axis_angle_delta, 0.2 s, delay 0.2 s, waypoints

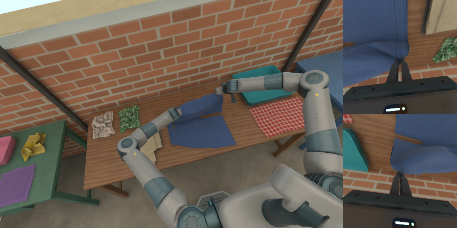R 795 -169 283, 57 0 -82, -1 100 0, 4. L 788 197 169, 57 0 -82, 0 100 0, 10. Base. Camera 88 235 1198, 56 -3 -83, -22 -97 -11

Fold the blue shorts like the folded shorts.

right position: -3.1 0.0 -3.3; rotation: -0.90 0.40 -0.17 0.1; gripper: 0.6
left position: -1.7 0.0 -1.9; rotation: 0.63 0.22 0.75 0.1; gripper: 0.5
base: 0.0 0.0 0.0
